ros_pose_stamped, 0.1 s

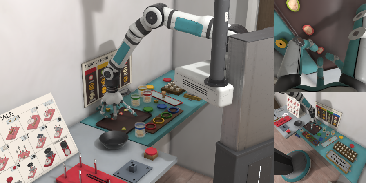R 599 280 19, 0 0 -100, -59 81 0, 31, tips 0 -23 133, 113 -36 129, 14 19 133, -14 19 133, -111 -36 131. Base. Camera -1065 1154 971, 78 -48 -40, -53 -85 -1
pose: {position: {x: 0.5985, y: 0.2802, z: 0.0186}, orientation: {x: 0.309, y: -0.951, z: 0.000, w: 0.002}}
gripper: {position: 0.0308}
thumb: {thumb_x: 0.0000, thumb_y: -0.0233, thumb_z: 0.1327}
index: {index_x: 0.1127, index_y: -0.0364, index_z: 0.1293}
middle: {middle_x: 0.0138, middle_y: 0.0189, middle_z: 0.1326}
ring: {ring_x: -0.0137, ring_y: 0.0191, ring_z: 0.1328}
little: {little_x: -0.1108, little_y: -0.0356, little_z: 0.1312}
base: {forward: 0.0000, left: 0.0000, turn_left: 0.000}

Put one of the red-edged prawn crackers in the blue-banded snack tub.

pose: {position: {x: 0.5980, y: 0.2808, z: 0.0174}, orientation: {x: 0.379, y: -0.926, z: 0.000, w: 0.003}}
index: {index_x: 0.1129, index_y: -0.0364, index_z: 0.1297}
middle: {middle_x: 0.0137, middle_y: 0.0189, middle_z: 0.1327}
ring: {ring_x: -0.0136, ring_y: 0.0190, ring_z: 0.1328}
little: {little_x: -0.1135, little_y: -0.0364, little_z: 0.1283}
